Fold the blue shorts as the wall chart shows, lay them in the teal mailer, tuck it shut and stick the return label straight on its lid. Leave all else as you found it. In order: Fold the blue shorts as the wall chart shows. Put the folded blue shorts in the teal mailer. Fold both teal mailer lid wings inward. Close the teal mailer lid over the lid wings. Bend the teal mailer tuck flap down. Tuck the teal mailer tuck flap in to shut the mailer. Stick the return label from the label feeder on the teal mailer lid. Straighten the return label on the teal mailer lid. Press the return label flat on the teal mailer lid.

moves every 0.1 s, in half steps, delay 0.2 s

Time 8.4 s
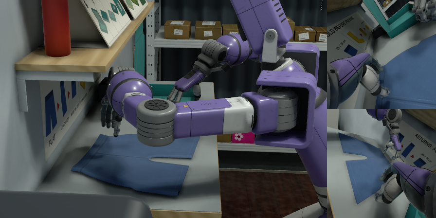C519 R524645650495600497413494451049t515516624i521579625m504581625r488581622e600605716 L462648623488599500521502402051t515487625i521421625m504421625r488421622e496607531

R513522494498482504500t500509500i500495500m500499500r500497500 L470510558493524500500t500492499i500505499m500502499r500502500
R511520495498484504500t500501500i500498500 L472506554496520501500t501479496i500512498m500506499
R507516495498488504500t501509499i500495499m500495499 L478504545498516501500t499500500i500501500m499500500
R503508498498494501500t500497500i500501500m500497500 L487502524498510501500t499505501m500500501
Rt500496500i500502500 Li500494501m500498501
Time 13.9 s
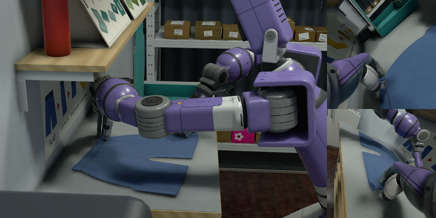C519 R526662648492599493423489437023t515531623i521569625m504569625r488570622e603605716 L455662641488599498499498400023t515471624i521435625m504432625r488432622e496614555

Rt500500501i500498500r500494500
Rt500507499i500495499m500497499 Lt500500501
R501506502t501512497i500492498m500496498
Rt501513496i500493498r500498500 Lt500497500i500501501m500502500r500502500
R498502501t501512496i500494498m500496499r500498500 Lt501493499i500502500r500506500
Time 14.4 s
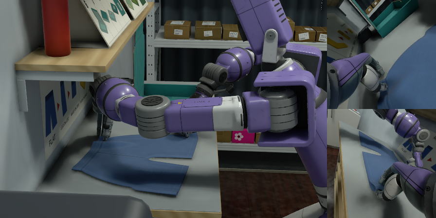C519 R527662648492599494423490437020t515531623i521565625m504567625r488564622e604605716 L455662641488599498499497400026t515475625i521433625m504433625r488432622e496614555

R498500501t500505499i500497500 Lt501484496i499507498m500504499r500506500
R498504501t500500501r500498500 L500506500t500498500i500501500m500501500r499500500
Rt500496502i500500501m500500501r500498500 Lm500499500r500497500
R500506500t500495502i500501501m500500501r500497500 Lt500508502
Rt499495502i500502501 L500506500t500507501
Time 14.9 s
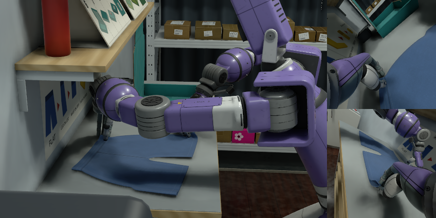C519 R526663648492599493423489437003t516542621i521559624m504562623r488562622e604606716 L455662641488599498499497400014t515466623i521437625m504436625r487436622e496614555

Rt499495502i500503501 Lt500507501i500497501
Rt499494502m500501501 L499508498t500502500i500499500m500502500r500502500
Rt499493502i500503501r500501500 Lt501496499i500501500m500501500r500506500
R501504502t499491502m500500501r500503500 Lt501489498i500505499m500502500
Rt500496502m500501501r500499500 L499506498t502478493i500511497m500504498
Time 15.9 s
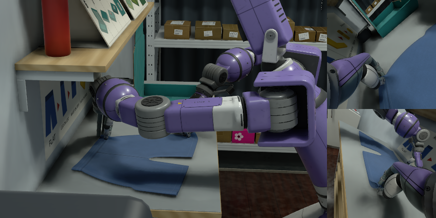C519 R526663648492599493423489437005t516541622i521560624m504562625r488559622e603606716 L455663641488599497499497400000t515456621i520443624m504441623r488441622e496614555

R501506502t500497501i500500501 Lt500500501i500502500r500502500
Rr500498500 Lt500502501i500501500m500499500
Rt499496501 Lt500502501i500499500r500501500
R500506500i500501500 L499506498t500502501m500500501r500501500
Rt499496501r500501500 Lt500503501i500499501r500499500
Rt499495502i500499501m500499501r500502500 Lt500505502r500497500
R501504502t500498501i500499500m500500501r500499500 Lt500501501i500499501r500501500
R501506502t501509497i500493498m500497499 Lt501490497i500504498m500504498
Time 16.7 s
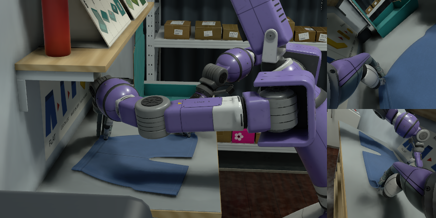C519 R526663648491599493423489437005t516540623i521559625m504561625r488558622e604606716 L455662641488599498499498400003t515460623i521444624m504440625r488443622e496614555

Rt502519492i499488495m500493497r500497500 Lt502483494i500508497m500506498
Rt502520491i499487495 Lt502483493i500509497
R501504502t503523488i499484493m500493497 Lt503480491i499512496m501506498r500501500
Rt504528485i499481492m501492497 Lt503476488i499515494m501507497
R500506500t505533480i499477489m501490496 Lt505465479i499522490m501511495r500502500
Rt506535478i500476488r500499500 Lt506463477i499523489
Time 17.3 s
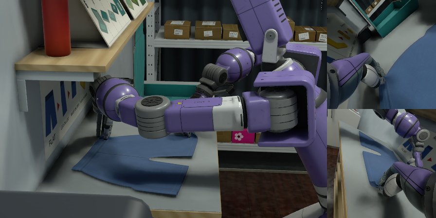C519 R527663648492599493423489437000t515543622i520558625m504557624r488555622e604606716 L455662641488599498499498400000t515457623i521444625m504443624r488446622e496614555

Ri501475488m500491496 Lm501511494
Rt506535478m500491495r500499500 Lt506463476i500524488m501512494
Rt506536478i499474488m500491496r500499500 Lm500512494r500501500
Rt506536477 Li499525488
Rr500499500
Ri499473487m501491496r500499500
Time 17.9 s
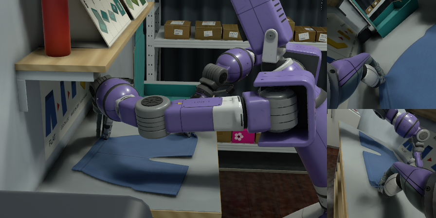C519 R527663648491599493423489437000t515544622i520558625m504554623r488553622e604606716 L455662641488599498499498400000t516456622i520443625m504444624r488448622e496614555

Rt506537477
hold
R502504499r500499500 L500506500
R502492499 L502500499502500499500
R502478499 L500492497506498498500
R500466497502498499500 L499484496509498499500
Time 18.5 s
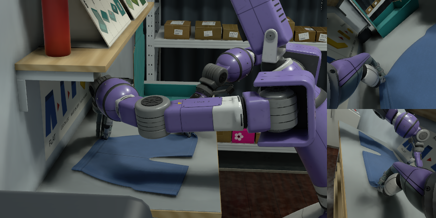C519 R526662648492599493423489437000t516545622i522558626m505554624r488552622e604605716 L455662641489599498499498400000t516456622i522443625m503447623r488448622e496614555

R498460494 L499480496509498499500
R499460491 L498480494507498500500t504469482i498521490m501507497
R497458490 L498478494507498500500t502476488i498517493m501505498
R497456485502498499500 L496476491507498500500t501483493i499513495m501503499
R497456482 L497478490506498498500t501484493
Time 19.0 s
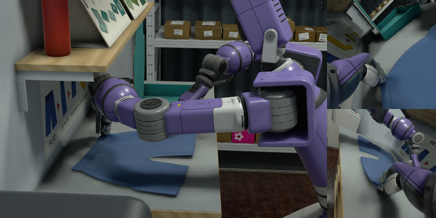C519 R526652646492600494424490436000t515549621i523558626m505550622r488552622e603603716 L455657640489599505501505400000t516456622i521443625m503446624r488448622e495614550

R496454481502498499500 L498478487508498497500i499513495m501503499
R495454476502498499500 L497476485509498499500
R495454472502498499500e465470493 L496476483507498500500
R494454467502498499500e463468492 L496476481507498500500
R495456465502498499500e461466490 L495476479509500499500
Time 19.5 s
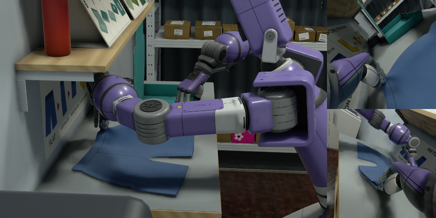C519 R525639640493600496425492435000t515549621i523558626m505550622r488552622e595597715 L454651636490599512503512401000t516456623i521443625m504446624r488448622e495613544

R494456460502496499500 L495478476508498497500
R492456454 L494478475506498498500
R490458451502498499500 L494478470506498498500
R491462450502496499500 L495480469507498500500
R491464445502496499500e440472471 L494482467509498499500
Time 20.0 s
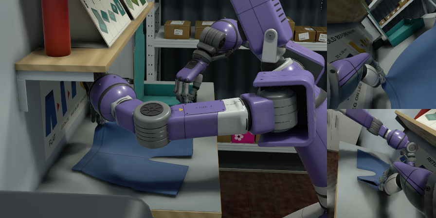C519 R523627629495600497426494433000t515549621i523558626m505550622r488552622e582587711 L452644630491598518505519402000t516456623i521443625m504446624r488448622e496613537

R490468441502498499500e437474466 L493482466508498497500
R489470436502498499500 L491484463506498498500e507496465
R490474434502496499500 L492486461507500500500e507496465
R490478434502496499500e438476451 L493486463509500499500
R489482432502496499500e434490448 L492490461508498497500
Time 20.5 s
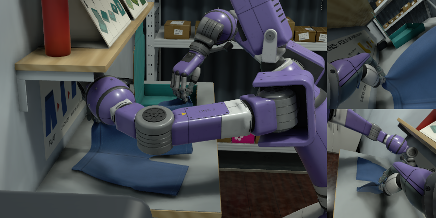C519 R520619613496600499428497430000t515549621i523558626m505550622r488552622e566578701 L450640620492596525506526404000t516456623i521443625m504446624r488448622e497613528

R489486429502496499500 L490492458506498498500
R489490429502496499500 L492494457507498500500
R490494426502496499500 L493496459507498500500
R489500429502496499500 L491500460506498498500t502479490i499515494m500505497
R489504429502496499500 L491502460506498498500t502475488i499518493m500506497
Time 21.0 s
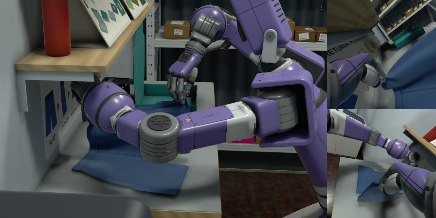C519 R517615594498600502431500428000t515549621i523558626m505550622r488552622e549574685 L448637610493594532508533406000t516456623i521443625m504445624r488448622e500615519

R489510429502496499500e464484432 L493504459507498500500t503471484i499520491m501508496
R490514431502496499500 L493506459507498500500t504468481i498523489m501509495r500501500
R491518435502496499500 L492508461506498498500t504465478i496525488m501510495
R491520443502496499500 L492510469506500498500t503463476
R495514465 L493506480504500499500i496526487
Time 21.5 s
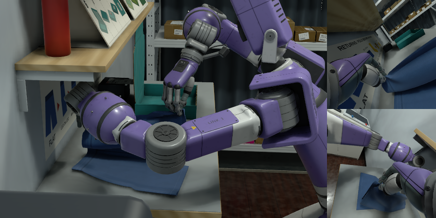C519 R514618575499600504434503425000t515549621i523558626m505550622r488552622e539571667 L446638599493592538510538408000t518455623i524443625m504448623r488449622e504618512

R499506488500500500500 L498502494
hold
hold
hold
hold
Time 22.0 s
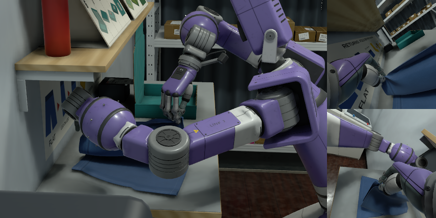C519 R513620571500600505434503425000t515549621i523558626m505550622r488552622e537571662 L446639596493592540510540409000t516454623i521442626m504448623r488449622e505619510

hold
hold
hold
hold
hold
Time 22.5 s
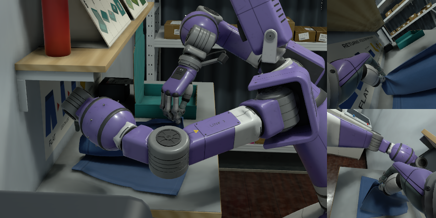C519 R513620570500600505434503425000t515549621i523558626m505550622r488552622e537571662 L446639596494592540510540409000t516454623i521442626m504448623r488449622e505619510

hold
hold
hold
hold
hold
hold
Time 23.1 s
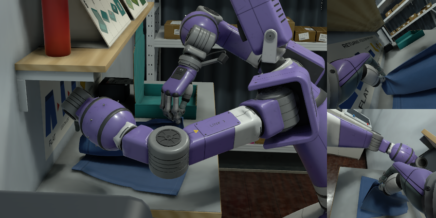C519 R513620571500600505434503425000t515549621i523558626m505550622r488552622e537571662 L446639596494592540510540409000t516454623i521442626m504448623r488449622e505619510

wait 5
R495510479501498502500 L495504489503498500500
R492520457503496500500 L492510474507496500500
R491530445503496498500 L491514467
R490534448502496499500 L494518470506498498500e511506485
R492536454502496499500 L495518476506498498500
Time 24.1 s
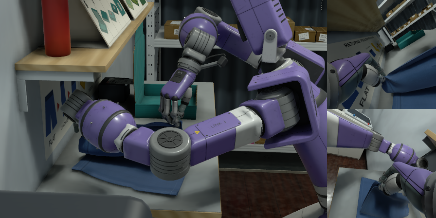C519 R511623565499600506435504424000t515550621i523559626m505550622r488551622e534573654 L445640593493590542512543410000t516454623i521442626m504448623r488449622e506621508

R493540459502496499500 L494520477507498500500
R493542463502496499500 L495520479
R493544466502496499500 L495524479504498499500
R495544469502496499500 L496522483506498498500
R496544473502496499500 L495522486506498498500
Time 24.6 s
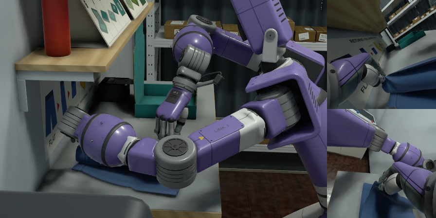C519 R509634553501600509438507422000t515550621i523559626m505550622r488551622e530578642 L443645586493588547513547413000t516454623i521442626m504448623r488449622e509624504

R497544478502496499500e487542478 L495522489504498499500
R495544482502496499500e486548480 L496522491506498501500
R497544485502496499500e488546484 L498522494
R499542488502496499500e491548487 L499520496504500499500e502506499
R499542491502496499500e492546489 L498520497504500499500e503510500
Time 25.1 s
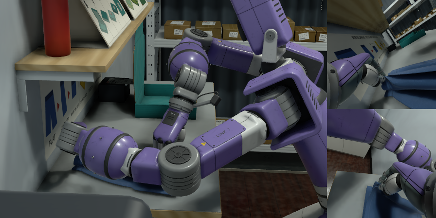C519 R507645547502599511440510420000t515550621i523559626m505550622r488551622e527588636 L443651582493586551515551415000t516454622i521442626m504448623r488449622e511627503

R498540494502498499500e493546490 L496520498504498499500
R499538496502498499500e494548492 L498520501504498499500
R499534498502496499500 L500518503
R498522501 L500510503503500500500
R500508500
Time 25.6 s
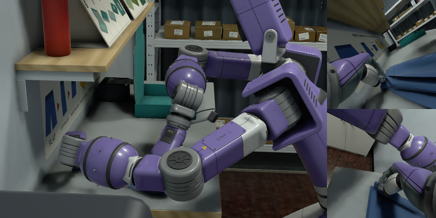C519 R507656545502599513442512419000t515550621i523559626m505550622r488551622e525599633 L443656581493584554516554417000t516454622i521442626m504448623r488449622e512630503

hold
hold
R501502502t506530480 L498500501i498527487
R500504500t504521488i497478491m500498499r500502500 L500500500t503473485i498521491m500505498r500498500
Rt502501499i498491497m499505502r500506500 L502498499t500495497i499508497m500497501r500493500
R500502500t501488503i499498499m499507503r500507500 L500498497t497507501i496501499m500495501
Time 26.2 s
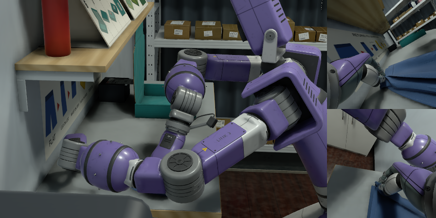C519 R507658544502599514443512419000t515550621i523559626m505550622r488551622e525600633 L443657581493584555516555418000t517454623i522442626m504448623r488449622e512631503

R502500499t501480504i500505500m499513503r500509500 L499496496t497517502i493494500m500488502r500491500
R502500496t501484504i499500499m500509503r500503500 L499496496t498513503i496499500m500493502r500498500
R501500494t500487501i500505499m500512501r500506500 L500496493t499512501i498494500m500492501r500494500
R503498493t500498500i500501499m500507501r500502500 L499496491t500503500i500497500m500498500r500497500
R503496490t500495499i500507499m500511500r500507500 L497494490t500506500i501492500m500494500r500492500
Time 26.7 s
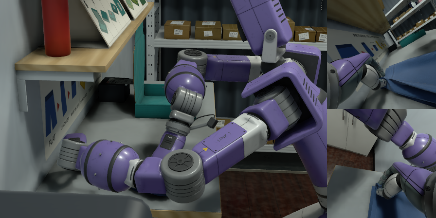C519 R507658544503599513443512419015t515531625i521562626m504561625r488560622e525600632 L443656580493584555516555418014t515468625i520440626m504439625r488440622e513630502

R501494492t500499500m500507500r500504500 L496492488t500501500i501498500m500499500r500497500
R501490492t500496500i499507500m500508500r500506500 L496492483t500504500i500495500m500495500r500495500
R500484490t500496500i499506500m501506500r500504500 L496490481t500501500i500498500m500498500r500498500
R499478491m501504500 L497488478t500504500i500496500m500496500r500496500
R498472497500502500500t500495500i500505500m501503499r500504500 L500486476t500502500i500499500m500499500r500498500
